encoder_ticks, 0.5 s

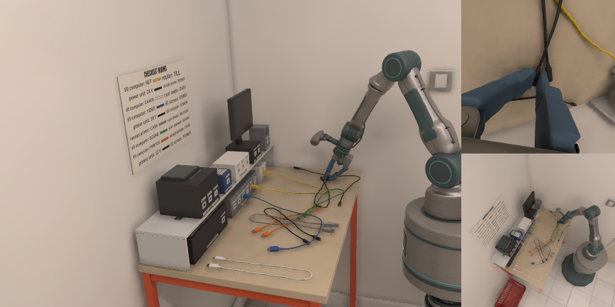R joints 28 26 122 55 15 9, 533 -209 831, 44 1 -90, 90 3 44, 8. Torso joints 79. Base. Camera 8 1621 1594, 46 -83 -31, -88 -46 -8
2368,2345,3435,2671,2223,2149,8,79,0,0,2048

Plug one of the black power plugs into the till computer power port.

2363,2343,3429,2612,2230,2211,5,78,0,0,2048
